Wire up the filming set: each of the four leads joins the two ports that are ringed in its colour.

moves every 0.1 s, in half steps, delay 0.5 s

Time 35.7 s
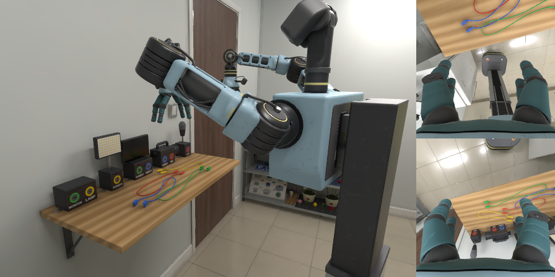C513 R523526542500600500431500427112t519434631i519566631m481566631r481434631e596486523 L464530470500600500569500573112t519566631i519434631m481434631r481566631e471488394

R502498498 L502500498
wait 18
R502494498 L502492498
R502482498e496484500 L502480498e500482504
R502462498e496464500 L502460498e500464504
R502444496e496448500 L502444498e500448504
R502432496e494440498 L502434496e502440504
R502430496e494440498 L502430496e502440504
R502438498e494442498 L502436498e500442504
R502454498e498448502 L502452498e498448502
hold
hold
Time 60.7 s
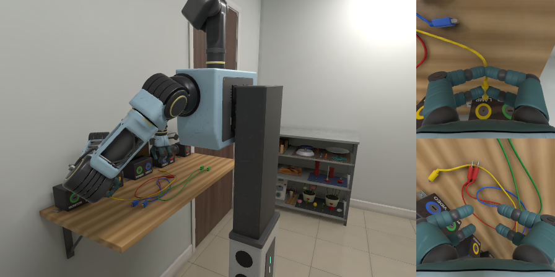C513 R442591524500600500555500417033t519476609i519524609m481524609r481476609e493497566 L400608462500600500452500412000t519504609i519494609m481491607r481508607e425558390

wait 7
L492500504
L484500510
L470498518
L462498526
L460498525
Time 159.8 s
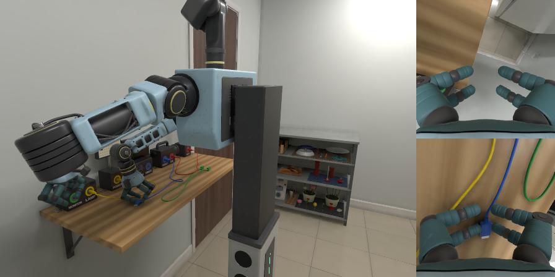C513 R431617476522597509596480482014t519485609i519515609m481517612r481485609e469538523 L388592422500600500484500401034t519525609i519475610m481475610r481525610e427529357

Rm500498499
Rr500502500
Rm500498499
Rt500501500i500499500r500501500
Rt500504497i500494496m500494496r500506496
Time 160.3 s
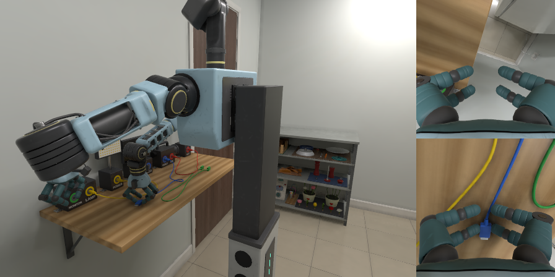C513 R431618476502599511599500484014t519485609i519515609m481516609r481484609e470537529 L388591422500600499484500401034t519525609i519475610m481475610r481525610e427529357

Rt500508494i500487491m500487491r500513491
Rt500512490i500482484m500481484r500519484
Rt500509493i500486488
Rt500504497i500494496m500484487r500516488
Rt500495505i500509508m500498502r500503502
Rt500494505m500497502
Ri500509506r500504502
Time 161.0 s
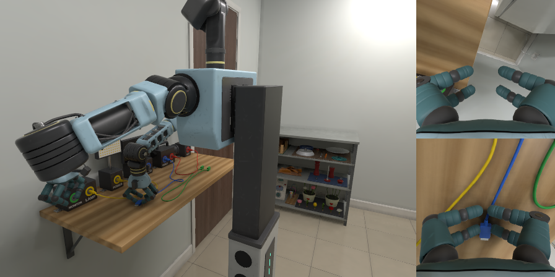C513 R431618476502599511599500484000t519492605i519505603m481514608r481485608e470537529 L388592422500600499484500401034t519525609i519475610m481475610r481525610e427529357

Ri500505503r500506501
Rm500495499
Rr500507499
Rt500501500i500499500m500494498
R504504502m500493498r500507498
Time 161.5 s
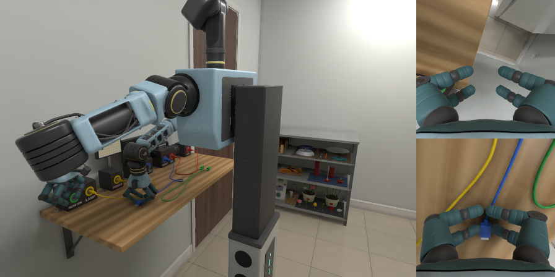C513 R431618476502599511599500484007t519488609i519511608m481515610r481485610e470537529 L388591422500600499484500401034t519525609i519475610m481475610r481525610e427529357

R504496502m500492497r500508497
R504484502
R500464506502504500500m500491496r500509496
R496442514500512500500
R488424532500528500500m500490494r500510494
R485416554500548500500
R493428584500574500500m500489493r500511493
R507444610500598498500m500489492r500511492
